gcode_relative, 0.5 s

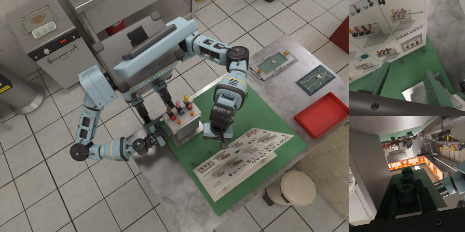R 359 -28 123, -1 100 0, -100 -1 0, 31. L 583 43 272, 21 -17 -96, -64 -77 0, 60. Base. Camera 709 -185 1180, -34 16 -93, 56 83 -6

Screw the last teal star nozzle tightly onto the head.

T1 G91 G1 X-0.4 Y0.4 Z-0.9 A0.0 B0.0 C12.2 S25.2
